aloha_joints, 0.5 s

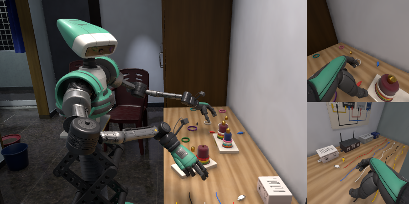R joints 66 73 -84 117 25 -69 133, 517 -324 143, 44 24 -87, 48 -88 0, 65, tips 14 7 124, 24 86 126, 7 87 125, -10 40 66, -21 39 59. L joints 48 38 -50 78 10 -61 110, 679 282 118, 51 -25 -82, -52 -85 -6, 81, tips 15 1 125, 24 -95 126, 7 -95 125, -10 -40 66, -21 -39 60. Torso joints 303. Base. Camera 394 -1178 742, -5 94 -33, 100 4 -4
[0.845, 0.658, -0.879, 1.366, 0.175, -1.059, 1.921, 0.84, 0.015, 0.001, 0.125, 0.024, -0.095, 0.126, 0.007, -0.095, 0.125, -0.010, -0.040, 0.066, -0.021, -0.039, 0.060, 1.159, 1.276, -1.471, 2.049, 0.436, -1.197, 2.329, 0.67, 0.014, 0.007, 0.124, 0.024, 0.086, 0.126, 0.007, 0.087, 0.125, -0.010, 0.040, 0.066, -0.021, 0.039, 0.059, 0.303, 0.000, 0.000, 0.000]

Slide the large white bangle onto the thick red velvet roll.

[0.984, 0.561, -0.853, 0.871, 0.211, -0.817, 1.828, 0.84, 0.015, 0.001, 0.125, 0.024, -0.094, 0.126, 0.007, -0.094, 0.125, -0.010, -0.040, 0.066, -0.021, -0.039, 0.059, 1.157, 1.275, -1.472, 2.047, 0.435, -1.195, 2.330, 0.68, 0.015, 0.007, 0.125, 0.024, 0.087, 0.126, 0.007, 0.086, 0.125, -0.010, 0.040, 0.065, -0.021, 0.039, 0.060, 0.304, 0.000, 0.000, 0.000]
